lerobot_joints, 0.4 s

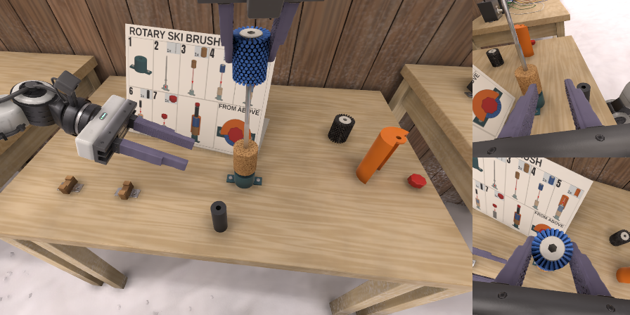R joints 124 13 -91 94 -89 84 -106, 502 25 332, 55 9 -83, 16 -99 0, 54. L joints 70 68 -81 100 -30 58 94, 436 142 158, -1 -93 -37, -100 1 0, 45. Torso joints 259. Camera 148 8 486, 66 7 -75, 11 -99 0
{"right_j1.pos": 123.9, "right_j2.pos": 13.0, "right_j3.pos": -90.8, "right_j4.pos": 94.5, "right_j5.pos": -88.9, "right_j6.pos": 84.3, "right_j7.pos": -106.2, "right_grip.pos": 43, "left_j1.pos": 69.5, "left_j2.pos": 68.3, "left_j3.pos": -80.6, "left_j4.pos": 100.4, "left_j5.pos": -30.1, "left_j6.pos": 57.6, "left_j7.pos": 94.4, "left_grip.pos": 35, "t1.pos": 259.4}

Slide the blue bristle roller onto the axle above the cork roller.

{"right_j1.pos": 122.3, "right_j2.pos": 13.3, "right_j3.pos": -92.1, "right_j4.pos": 97.1, "right_j5.pos": -90.9, "right_j6.pos": 82.8, "right_j7.pos": -103.9, "right_grip.pos": 35, "left_j1.pos": 69.5, "left_j2.pos": 68.3, "left_j3.pos": -80.6, "left_j4.pos": 100.4, "left_j5.pos": -30.1, "left_j6.pos": 57.6, "left_j7.pos": 94.4, "left_grip.pos": 35, "t1.pos": 259.3}
